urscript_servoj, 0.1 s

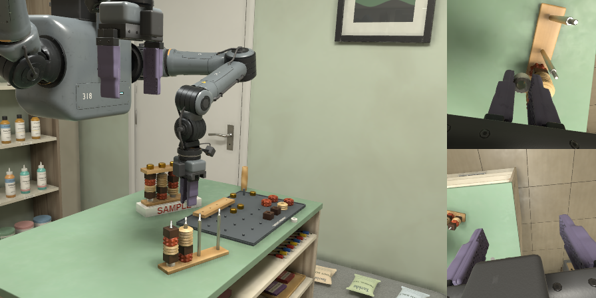R joints -30 147 25 79 -81 49 111, 511 -428 515, 0 0 -100, 0 -100 0, 94. L joints 93 17 -111 117 -71 -6 74, 343 50 167, 0 0 -100, 91 -42 0, 21. Torso joints 660. Base. Camera 926 -977 563, -41 89 -20, 90 43 4
servoj([-0.5206, 2.5613, 0.4349, 1.3749, -1.4107, 0.8631, 1.9361]) # right
rq_move(0) # right
servoj([1.6306, 0.2906, -1.9394, 2.0493, -1.2327, -0.1053, 1.2967]) # left
rq_move(199) # left
set_torso([0.660])
set_base([0.000, 0.000, 0.0000])

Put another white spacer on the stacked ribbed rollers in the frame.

servoj([-0.5201, 2.5601, 0.4353, 1.3755, -1.4103, 0.8630, 1.9366]) # right
servoj([1.6298, 0.1720, -1.8949, 1.9255, -1.2560, -0.0519, 1.3019]) # left
rq_move(255) # left
set_base([0.000, 0.000, 0.0002])
